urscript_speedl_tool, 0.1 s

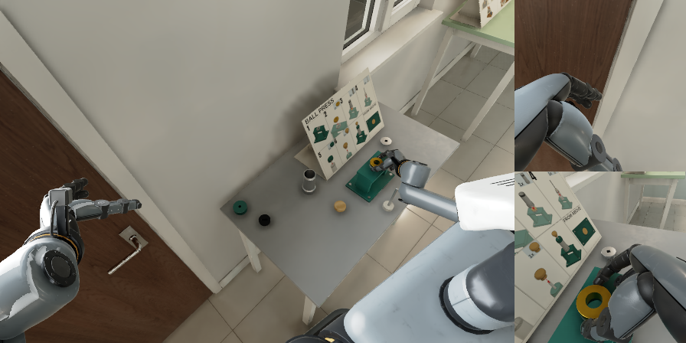R 371 972 685, -53 78 33, 63 10 77, 31, tips 17 13 124, 26 76 125, 6 45 63, -14 42 57. L -308 421 260, 29 66 69, 94 -5 -35, 96, tips 17 13 122, 29 -106 123, 6 -107 125, -18 -107 121. Camera 1102, -8 82 57, 99 10 0

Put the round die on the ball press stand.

speedl(in_tool([0.055, -0.037, -0.111, 0.00, 0.00, 0.00]), a=5) # right
rq_move(142) # right
set_thumb([0.000, -0.013, 0.000]) # right
set_index([0.005, 0.023, 0.000]) # right
set_middle([0.000, -0.010, 0.027]) # right
set_ring([0.000, -0.006, 0.021]) # right
speedl(in_tool([0.000, 0.000, 0.000, 0.00, 0.00, 0.00]), a=5) # left
rq_move(0) # left
set_thumb([0.000, 0.000, 0.000]) # left
set_index([0.000, 0.000, 0.000]) # left
set_middle([0.000, 0.000, 0.000]) # left
set_ring([0.000, 0.000, 0.000]) # left
